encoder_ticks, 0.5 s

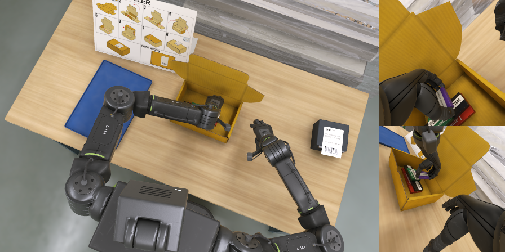R joints 33 55 -50 117 45 -58 22, 480 -185 938, 0 0 -100, 86 51 0, 81, tips 13 -11 103, 18 89 104, 3 90 106, -11 90 103, -23 85 87. L joints 68 17 -97 90 31 -72 86, 537 -11 902, -1 0 -100, -100 2 1, 43, tips 12 -10 104, 18 -66 105, 3 -65 105, -10 -65 102, -23 -62 92. Torso joints 808. Base. Camera 95 -60 2165, 26 9 -96, 37 -93 1
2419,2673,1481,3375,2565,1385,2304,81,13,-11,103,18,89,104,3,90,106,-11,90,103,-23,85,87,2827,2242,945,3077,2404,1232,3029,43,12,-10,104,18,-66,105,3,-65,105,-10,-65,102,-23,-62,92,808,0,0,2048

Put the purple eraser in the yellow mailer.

2419,2673,1481,3375,2566,1386,2304,81,13,-11,103,17,89,104,3,89,105,-11,90,103,-24,88,85,2757,2198,926,2975,2333,1294,3049,29,12,-26,102,17,-57,104,3,-60,104,-10,-62,101,-23,-62,92,808,0,0,2048
